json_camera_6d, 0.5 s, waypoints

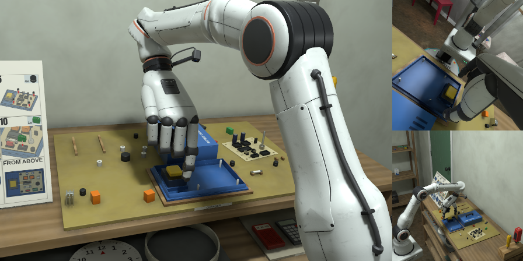R -49 62 859, -10 91 41, 44 41 -80, 71, tips 21 5 177, 21 132 178, 9 62 106, -14 57 94, -31 55 84. Base. Camera 1310, 9 -91 -41
{"arm": {"position": [-0.049, 0.062, 0.859], "rotation": [0.892, -0.098, 0.441, 0.440, 0.407, -0.800], "gripper": 0.071, "thumb": [0.021, 0.005, 0.177], "index": [0.021, 0.132, 0.178], "middle": [0.009, 0.062, 0.106], "ring": [-0.014, 0.057, 0.094], "little": [-0.031, 0.055, 0.084]}, "base": [0.000, 0.000, 0.000]}

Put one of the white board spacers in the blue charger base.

{"arm": {"position": [-0.059, 0.043, 0.864], "rotation": [0.731, -0.207, 0.650, 0.675, 0.361, -0.644], "gripper": 0.043, "thumb": [0.021, 0.024, 0.171], "index": [0.021, 0.111, 0.176], "middle": [0.009, 0.061, 0.106], "ring": [-0.014, 0.057, 0.094], "little": [-0.030, 0.055, 0.084]}, "base": [0.000, 0.000, 0.000]}
